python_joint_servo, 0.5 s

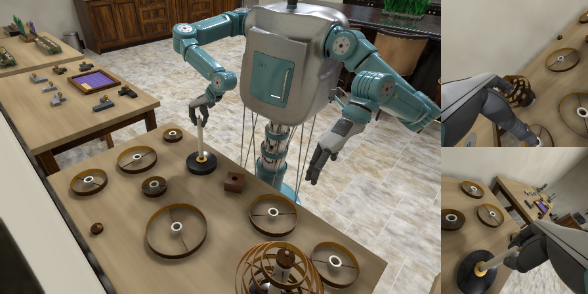R joints 91 10 -106 97 74 -109 163, 427 -99 984, 0 0 -100, 25 -97 0, 15, tips 15 29 124, 21 60 125, 4 59 125. L joints 14 64 9 118 60 -84 22, 439 420 1095, 0 0 -100, -100 0 0, 96, tips 15 12 123, 21 -106 124, 4 -106 125. Torso joints 385. Base. Camera 975 598 1542, -55 -57 -61, -73 69 1
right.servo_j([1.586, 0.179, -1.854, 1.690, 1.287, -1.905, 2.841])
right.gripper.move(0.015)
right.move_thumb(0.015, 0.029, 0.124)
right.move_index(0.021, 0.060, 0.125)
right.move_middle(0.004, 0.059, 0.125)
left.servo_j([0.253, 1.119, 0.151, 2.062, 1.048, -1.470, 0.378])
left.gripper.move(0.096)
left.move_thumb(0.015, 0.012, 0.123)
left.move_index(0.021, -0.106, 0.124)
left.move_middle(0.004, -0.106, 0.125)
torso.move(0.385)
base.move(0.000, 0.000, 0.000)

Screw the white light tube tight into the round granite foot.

right.servo_j([1.653, 0.250, -1.940, 1.892, 1.114, -1.770, 2.590])
right.gripper.move(0.022)
right.move_thumb(0.015, 0.026, 0.125)
right.move_index(0.021, 0.064, 0.125)
right.move_middle(0.004, 0.063, 0.125)
left.servo_j([0.253, 1.119, 0.150, 2.064, 1.048, -1.471, 0.379])
